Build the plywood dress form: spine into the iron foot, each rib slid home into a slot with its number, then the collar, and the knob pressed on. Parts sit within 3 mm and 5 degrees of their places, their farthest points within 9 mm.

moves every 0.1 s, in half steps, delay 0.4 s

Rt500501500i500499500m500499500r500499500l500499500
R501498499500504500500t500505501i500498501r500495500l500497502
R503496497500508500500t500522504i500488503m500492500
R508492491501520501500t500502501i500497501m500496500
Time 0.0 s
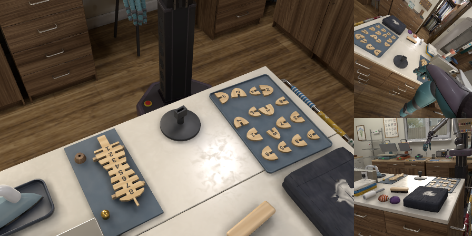C549 R467695537500600500535500406096t515488623i521606624m504606625r487607622l472604602e495590618

R512488484501532501500
R520482472503548503500
R526476462502562504500
R530472452500568503500
R533470449497566503500
R531468445495560503500
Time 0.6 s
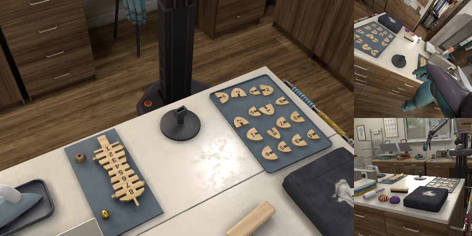C549 R467694536500600501527501404090t515495625i521600626m504601625r488602622l472601604e497589618

R532466440490554505500
R535464432485546508500
R539464427481538510500
R540464420475526513500
R541466413468508517500
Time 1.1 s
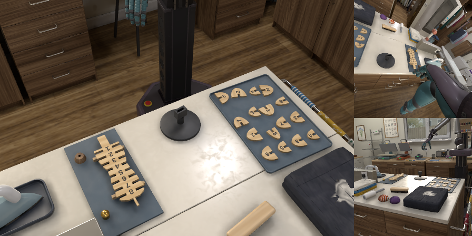C549 R472690529498600502491502400094t515492624i521601626m504601625r487602622l472601604e507588619

R539468409461490519500
R538472413456468519500
R534478420454452518500e520508456
R526484432454440515500e503512449
R517488442455432511500e488516438
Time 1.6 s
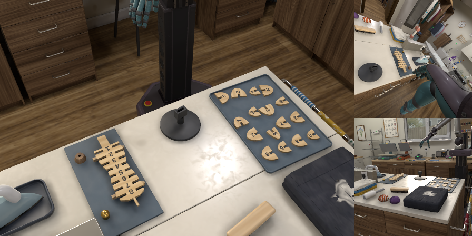C549 R478684515492599493465491407094t515492624i521601626m504601625r487602622l472601604e512588616

R512494451456430507500e471522428
R508496459459430501500e460528419
R502498467464436498500
R501500474470446495500
R499500483477458496500
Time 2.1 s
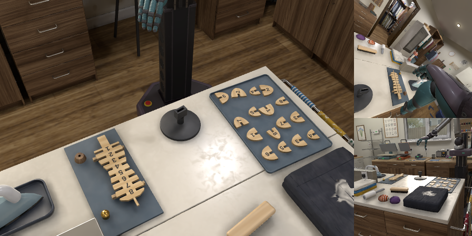C549 R484679496486591460494459409094t515492624i521601626m504602625r487602622l472601604e515590607

R499500489484470497500
hold
hold
hold
hold
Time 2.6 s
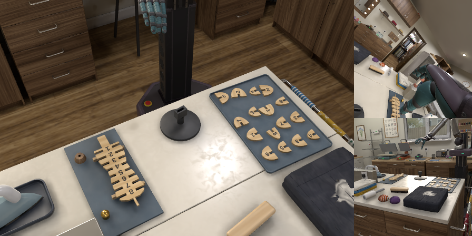C549 R486678488507579439528440425094t515492624i521601626m504602625r487602622l472601604e508595593

hold
hold
hold
R499496504
R499496507
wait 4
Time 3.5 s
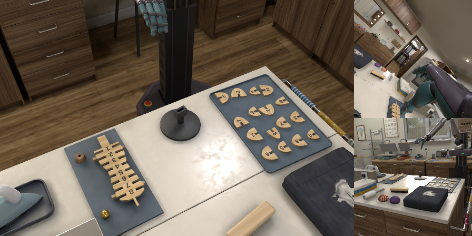C549 R486678487512576437533437430094t515492624i521601626m504602625r487602622l472601604e506597590

B500499500
B502494501
B505486504
B508475506
B511465508
B514456510
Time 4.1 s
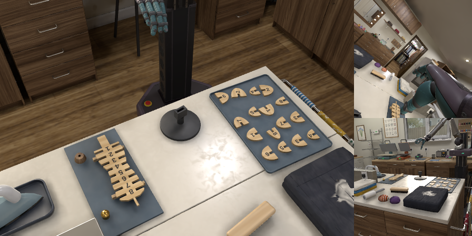C549 R486678488512576437533437430094t515492624i521601626m504602625r487602622l472601604e506596590

B517449512
B519443514
B521439515
B522435516
B523433516
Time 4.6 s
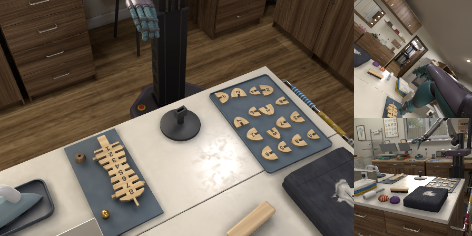C549 R478678478514576437534437431094t515492624i521601626m504602625r487602622l472601604e495596581

B523433517
B522434516
B521436515
B520440514
R500498503 B518446513
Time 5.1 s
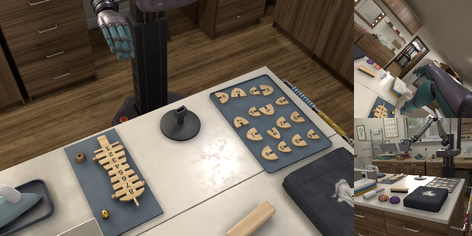C549 R461678455517576438538437433094t515492624i521601626m504602625r487602622l472601604e473596559

B515453512
B513461510
B510470508
B507480505
B503489502
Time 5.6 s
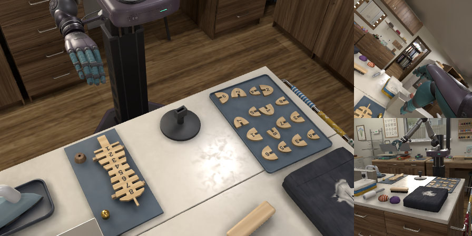C549 R444678430521577439542437435094t515492624i521601626m504602625r487602622l472601604e451596535

hold
hold
hold
hold
hold
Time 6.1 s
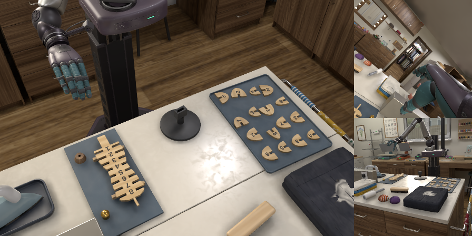C549 R438678419522577440543437436094t515492624i521601626m504602625r487602622l472601604e442596524

hold
hold
hold
R500502503
R500512503e500514500
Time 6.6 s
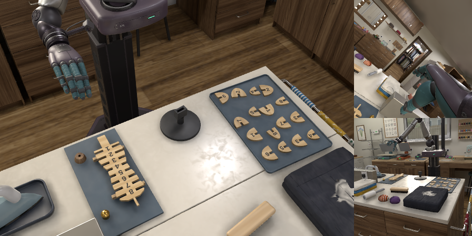C549 R438678419522576439543437436094t515492624i521601626m504602625r487602622l472601604e442596524

R500528503e500530500
R500546503e500546500
R499560501e498558496
R499568501e498562493
R497566503e500562494
R499560504e500560497
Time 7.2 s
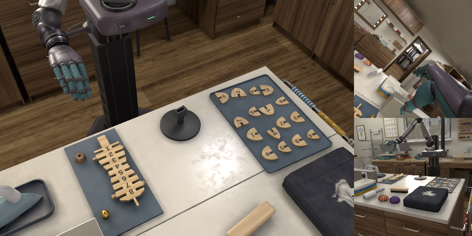C549 R438679419522576439543437436094t515492624i521601626m504602625r487602622l472601604e442598524

R499558504e500558500
R500556503e500558500
R500556503e500558500
R499558501e500558500
R500558503e500558500
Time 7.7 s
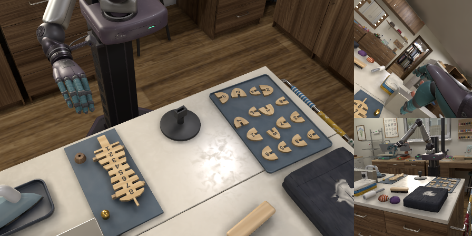C549 R438692419522576439543437436094t515492624i521601626m504602625r487602622l472601604e442609523

R500556503e500558500
R500556503e500558500
R500550503e502556504
R499542501e502552510
hold
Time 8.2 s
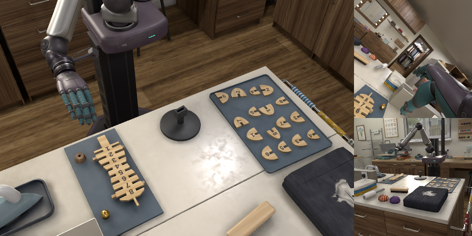C549 R438703419522576439543437436094t515492624i521601626m504602625r487602622l472601604e441620523

hold
hold
hold
hold
R503506503499498504500
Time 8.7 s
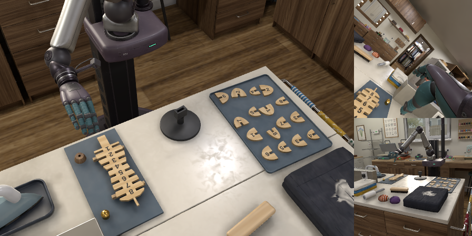C549 R438712419522577440543437436094t515492624i521601626m504602625r487602622l472601604e442631524

R507512501499494510500
R517522499501484520500
R524532494503476530500
R534544493503462538500
R538554491507450544500
R538556491511438542500
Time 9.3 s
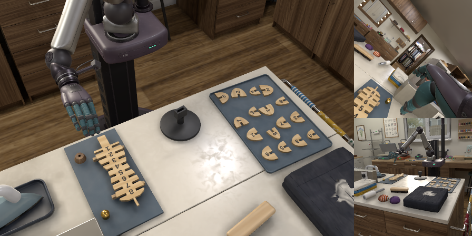C549 R439714419521577440546438437094t515492624i521601626m504602625r487602622l472601604e442631524

R535558491513432539500
R531554493517428534500
R527550494520426529500
R524546494524426527500
R521544495528426525500
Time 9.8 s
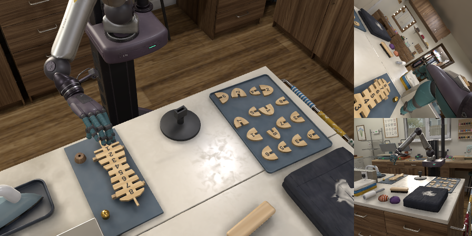C549 R445723417517584448576455452094t515492624i521601626m504602625r487602622l472601604e443635517

R520544496530426527500
R517544496531428528500
R515546498530430530500
R516548501529434531500
R514552502524442530500
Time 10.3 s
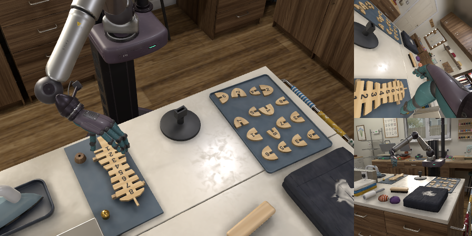C549 R450732416520593470597476491094t515492624i521601626m504602625r487602622l472601604e443646503

R511554502518452527500
R509552502514468520500
R507544501508480512500
R504530501
hold
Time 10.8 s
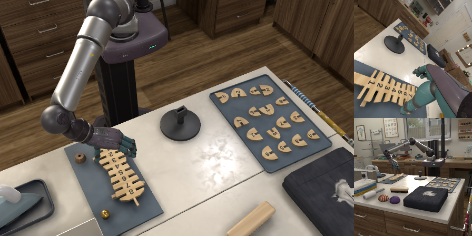C549 R453742417509600496595493531094t515492624i521601626m504602625r487602622l472601604e446664488

hold
hold
hold
R500498503
hold
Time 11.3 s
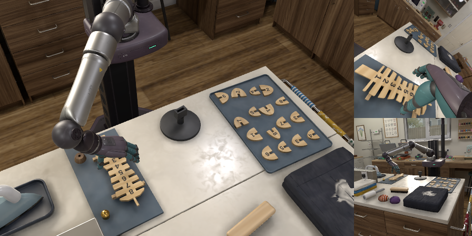C549 R454749417502600501591498542094t515492624i521601626m504602625r487602622l472601604e449674483

R500502503
R500510503
R500526503
R500542503
R500554503
R502562504
R502558504
R502548504
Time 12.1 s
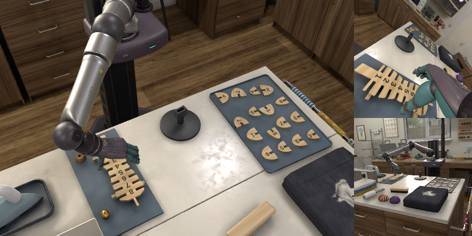C549 R454751417502600501591498542094t515492624i521601626m504602625r487602622l472601604e449675483

R500534503
hold
hold
hold
hold
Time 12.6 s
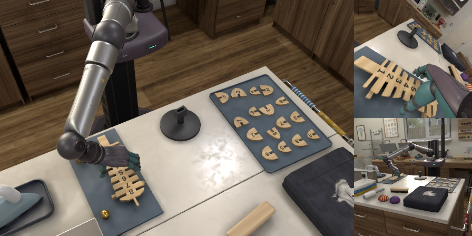C549 R454761417502600501591498542094t515492624i521601626m504602625r487602622l472601604e449680481

Rt500504500i500496500m500495500r500495500l500496502
hold
Rt500504500i500496500m500495500r500495500
Rt500504500i500497500m500495500r500495500l500497501
Rt500504500i500496500m500495500r500495500
Rt500504500m500495500r500495500
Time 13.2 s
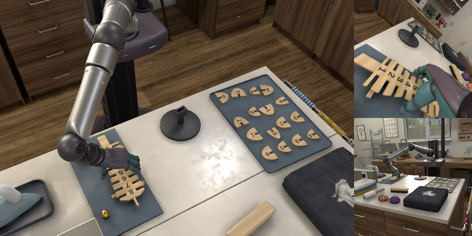C549 R454764417502600501591498542089t515495625i521598626m504599625r488599622l472599605e449681481

Rt500503500i500497500m500495500r500495500l501490503
Rt500503500i500497500m500495500r500495500l501488503
Rt500499500i500497500m500495500r499500500l500490502
Ri500497500m500495500r500501500l500495500
Ri500497500m500495500l500496500
